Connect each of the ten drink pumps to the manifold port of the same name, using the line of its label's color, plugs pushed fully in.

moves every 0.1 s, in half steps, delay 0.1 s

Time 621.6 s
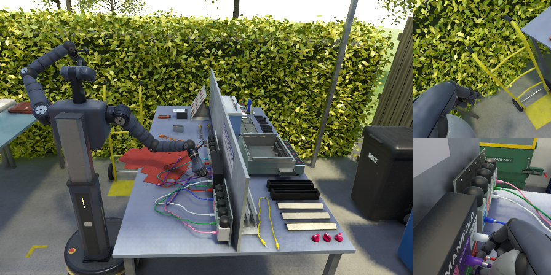C527 R511740593557582498498500400000t513539623i516561625m507544563r490542557l478541551e418727658 L276624740500600500506500400096t515512623i521394624m504394625r487393622l472396602e219616677

R526502515
R526502515 L510500504
L510500504
hold
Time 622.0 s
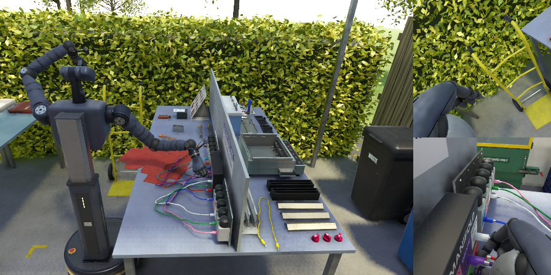C527 R512740593557582497496500400000t511542622i515564625m507545563r490542556l478542551e419726659 L275624740501600500506500400096t515512623i521394624m504394625r487393622l472396602e219616677

R520504512500494498500t508525487
R506504503500484498500t507524488i506466485
R493504493500476498500
R495504493500482500500i506468486
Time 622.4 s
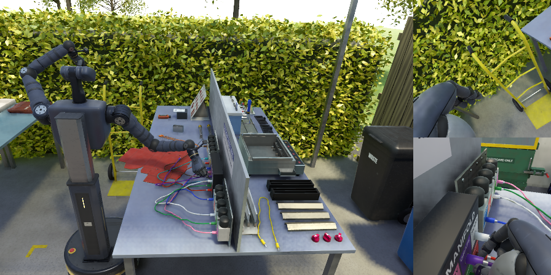C527 R511740593557582501502500400000t514541622i515564625m507545563r490542556l478542551e418727658 L276624740500600500507500400096t515512623i521394624m504394625r487393622l472396602e219616677

hold
R506502503500500500500
R511502504t502526487i505470486 L502500500
R511502504502502500500
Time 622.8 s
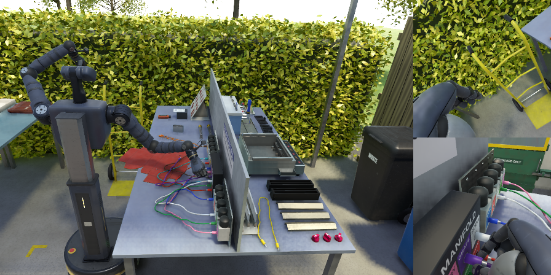C527 R511740593557582503507499400000t515540623i515563625m507545563r490542556l478542551e417729657 L276624740500600500507500400096t515512623i521394624m504394625r487393622l472396602e219616677

Rt502525488i505470487
hold
R510502504
Rt502520491i503477491
R504502499500502498500t501507498i501492498
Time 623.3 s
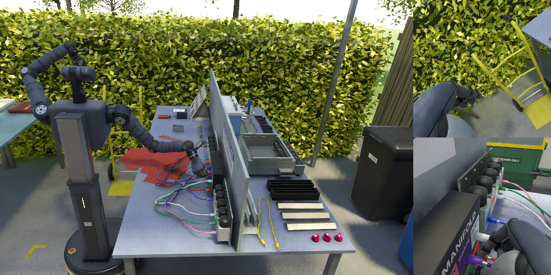C527 R511740593557582503505500400000t514540623i516563625m507545563r490542556l478542551e417728657 L276624740500600500507500400096t515512623i521394624m504394625r487393622l472396602e219616677

R499500494500504498500t500499500i500501500 L502500500
R497500493t500498500i501502500 L502500500
Rt500498499i500504500
hold
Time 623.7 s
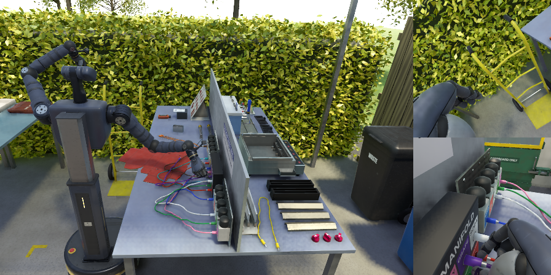C527 R511740592558582502504500400002t514537623i516564625m507545563r490542556l478542551e417728657 L276624741500600500507500400096t515512623i521394624m504394625r487393622l472396602e219616677

Rt500499499i500501500
R500500498i500498500
hold
R494490499t499502500
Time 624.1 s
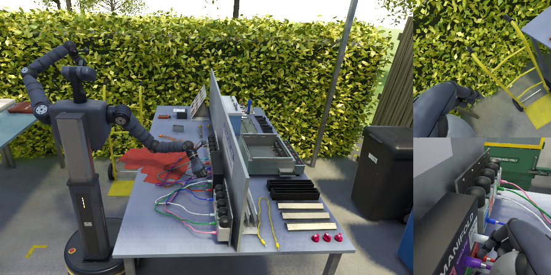C527 R511740592558582502504500400006t514534623i516565625m507545563r490542556l478542551e417728657 L276624740500600500507500400096t515512623i521394624m504394625r487393622l472396602e219616677

R484474499
R468464498
R446464497t501496501m500499503r500499502l500499502
R430468496t501494501m500499507r500499504l500499503
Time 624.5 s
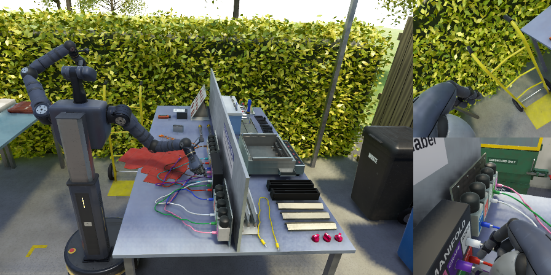C527 R507736591558582502504500400003t514536623i516564625m507545563r490542556l478542551e417728658 L277624740500600500507500400096t515512623i521394624m504394625r487393622l472396602e219616677

R422474494i499500500m500499509r501497505l501497504
R418476494r500499506l501499505
R418476496t500498501m499500505e465510516
R426478495r500501503l500500503e471506515
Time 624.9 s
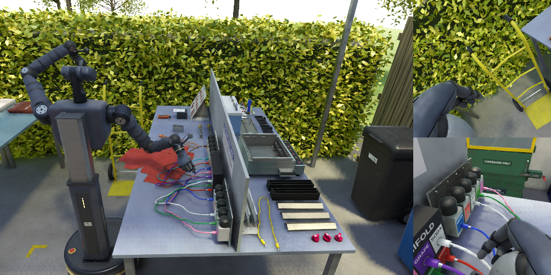C527 R488729590558582502504500400008t514530624i515565625m507543571r490540562l479539556e409731660 L276624740500600500507500400096t515512623i521394624m504394625r487393622l472396602e219616677

R440482496r500500502
R460488497t501500500r500500502l500500502
hold
hold
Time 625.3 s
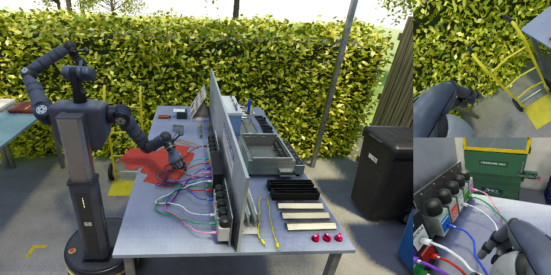C527 R476725589558582502504500400010t515529625i515565625m506543573r490540565l478539559e403732663 L276624740500600500507500400096t515512623i521394624m504394625r487393622l472396602e219616677

Rm500500501l501500501
R500500500
hold
R499498496496502499500
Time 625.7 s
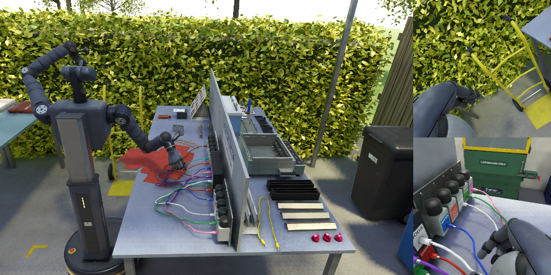C527 R476725589558582502504500400009t515529624i515565625m506543574r490541566l479539560e403732663 L276624740500600500507500400096t515512623i521394624m504394625r487393622l472396602e219616677

R498496489494504499500
R497492483490506496500
R496488477487508496500e496502501
R495482473483510493500e497500504
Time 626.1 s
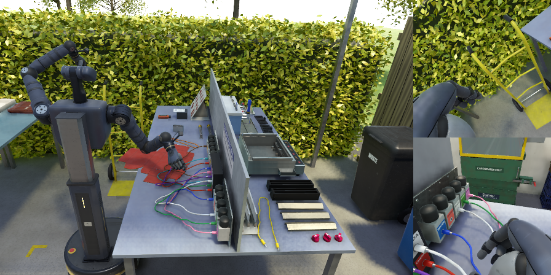C527 R476724586559581495500494400009t515529624i515565625m506543574r490541566l479539560e402733662 L276624740500600500507500400096t515512623i521394624m504394625r487393622l472396602e219616677

R494476466479512492500e494502501
R492472464475512492500e490504498
R492466462471512489500e486506498
R490458462466512488500e484506499
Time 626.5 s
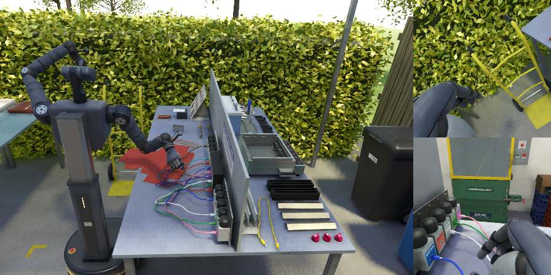C527 R474718578563574477491478403009t515529624i515565625m506543574r490541566l479539560e401734662 L276624740500600500507500400096t515512623i521394624m504394625r487393622l472396602e219616677

R490450466462510487500e484506499
R491444472460508485500e482506499
R492436478456506486500e480506499
R496432487452502485500e480506499
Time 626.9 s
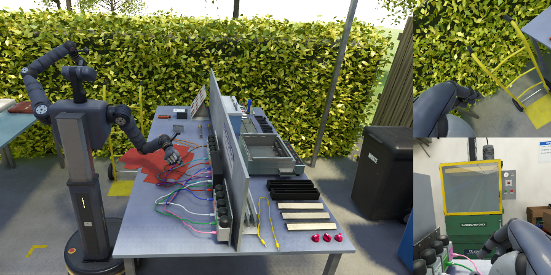C527 R473707570567560456482455412009t515529624i515565625m506543574r490541566l479539560e398735662 L276624740500600500507500400096t515512623i521394624m504394625r487393622l472396602e219616677

R500430500449496487500e478508498
R506430513447490489500e478508496
R511430528445484490500e478506496
R517438544444480494500
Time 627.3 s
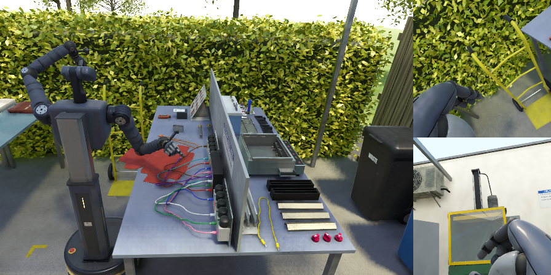C527 R473689571574528439478425438009t515529624i515565625m506543574r490541566l479539560e393737661 L276624740500600500507500400096t515512623i521394624m504394625r487393622l472396602e219616677

R522448559446474497500
R530464574447466503500
R534478587450460508500e475508492
R536496596453456512500e479506494
